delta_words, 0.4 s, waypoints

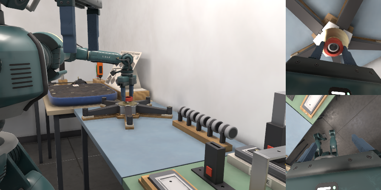R -113 6 497, 0 100 0, -14 0 -99, 110. L -82 295 1373, 1 100 1, 57 -1 82, 55. Base. Camera 391, 0 20 98, 100 -1 0

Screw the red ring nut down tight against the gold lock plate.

R right 0 L right 1 near 1 tipnear 1 cw 49 close 10 B500500500
